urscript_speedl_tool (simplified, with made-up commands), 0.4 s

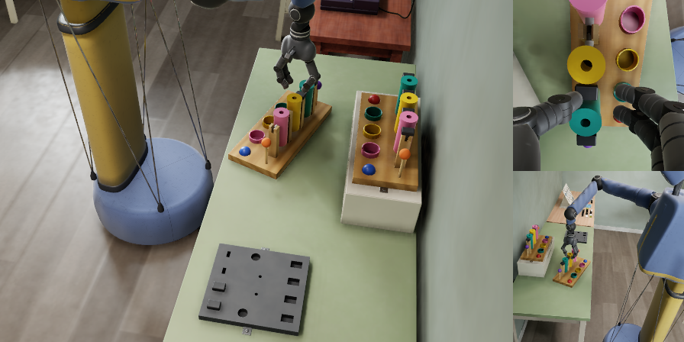R 135 1161 1571, 0 100 0, -85 0 53, 40, tips 0 -32 177, 15 31 178, -15 31 178. Base. Camera 1353, 0 70 71, 100 -1 0

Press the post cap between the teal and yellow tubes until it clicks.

speedl(in_tool([0.001, 0.018, 0.053, 0.00, 0.00, 0.00]), a=5)
rq_move(187)
set_thumb([0.000, 0.000, 0.000])
set_index([0.000, 0.000, 0.000])
set_middle([0.000, 0.000, 0.000])
set_base([0.000, 0.000, 0.000])
